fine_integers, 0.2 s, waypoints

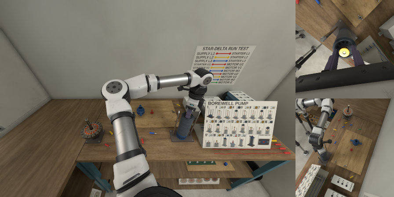R 700 -110 220, 1 1 -100, 95 -31 1, 36. Base. Camera 255 21 623, 78 19 -59, 24 -97 0
69955,-11015,22009,-25379,-18482,-216,3562,0,0,0

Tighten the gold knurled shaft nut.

70780,-10605,22009,-25389,-18464,-216,3562,-17,-14,0
